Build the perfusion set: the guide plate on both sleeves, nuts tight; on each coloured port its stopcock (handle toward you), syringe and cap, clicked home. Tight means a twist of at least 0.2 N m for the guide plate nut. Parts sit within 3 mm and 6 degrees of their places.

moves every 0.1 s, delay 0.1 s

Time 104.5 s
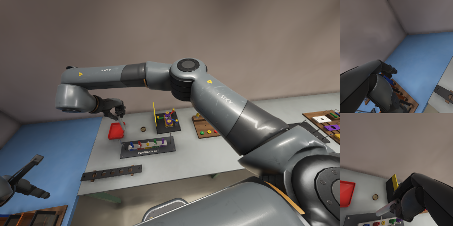C548 R431604337504600501540498592006t517534623i524556625m506557624r486543556e508543315 L384614267500600500597500477096t517513622i529394623m506393625r482393621e393508196 E483548

R478516484
R491516493500498501500
R498510499
hold
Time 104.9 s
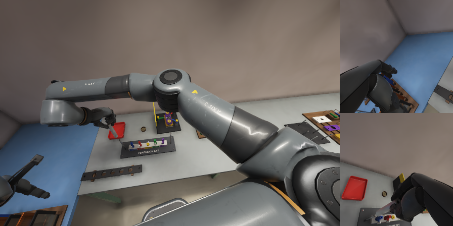C548 R425610332503600501537497593006t517534623i524556625m506557624r486543556e502546311 L384614267500600500597500477096t517513622i529394623m506393625r482393621e393508196 E483548

R501500500500500500500
hold
hold
hold
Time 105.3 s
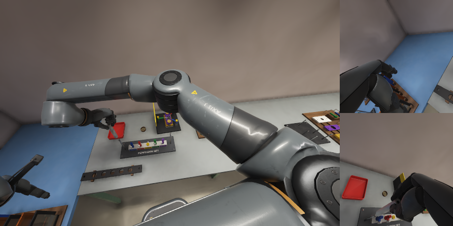C548 R425610332503600501537497593006t517534623i524556625m506557624r486543556e502546311 L384614267500600500597500477096t517513622i529394623m506393625r482393621e393508196 E483548

R502505500501500500500
R503510500
R503512499501500499500
R502510499502500499500
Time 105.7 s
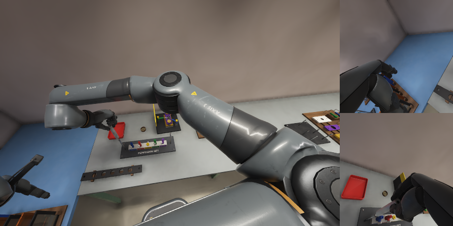C548 R426614332504600503537496593006t517534623i524556625m506557624r486543556e502547311 L384614267500600500597500477096t517513622i529394623m506393625r482393621e392508196 E483548

R501506499t503528488
hold
hold
hold
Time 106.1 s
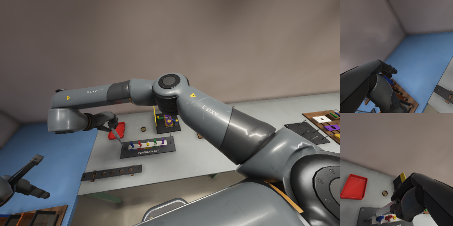C548 R426615332504600504537495593006t517534623i524556625m506557624r486543556e502548311 L384614267500600500597500477096t517513622i529394623m506393625r482393621e393508196 E483548

R501505500
R501509500
R500510500
R500509500
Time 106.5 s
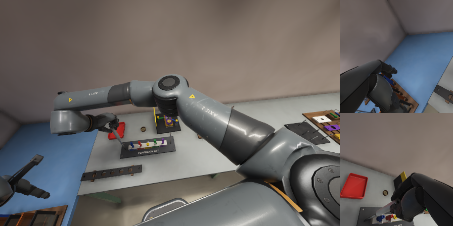C548 R427619332504600504537495593006t517534623i524556625m506557624r486543556e501550310 L384614267500600500597500477096t517513622i529394623m506393625r482393621e393508196 E483548

R500509499
R500511499
hold
hold
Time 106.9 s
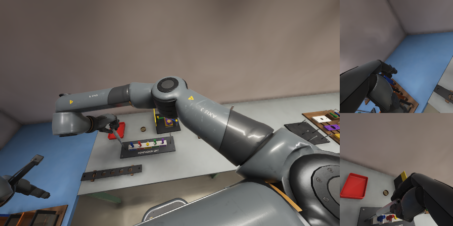C548 R426619333504600505537494593006t516534623i524556625m506557624r486543556e500550311 L384614267499600501597501477096t517513622i529394623m506393625r482393621e392508197 E483548

R499510500
hold
hold
Rt504523491i499488495m500489494
